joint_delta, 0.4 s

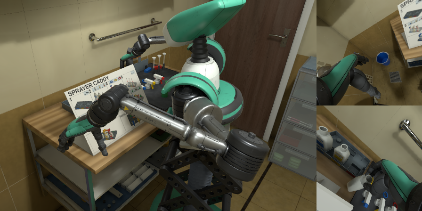R joints 100 83 -90 125 61 -73 62, 474 -324 176, -2 1 -100, 96 -28 -2, 18, tips 16 28 124, 23 62 125, 6 60 126, -10 43 56, -22 41 51. L joints 90 131 -62 133 105 -66 7, 302 438 282, -1 0 -100, -100 0 1, 96, tips 15 12 123, 21 -106 124, 4 -106 125, -12 -107 122, -28 -104 102. Torso joints 242. Base. Camera -43 959 797, 21 -83 -52, -96 -27 4

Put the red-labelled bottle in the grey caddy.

R537326457383457324777485t501522492i498489496m500488494r500500500l501499501 L499499499500499501500500
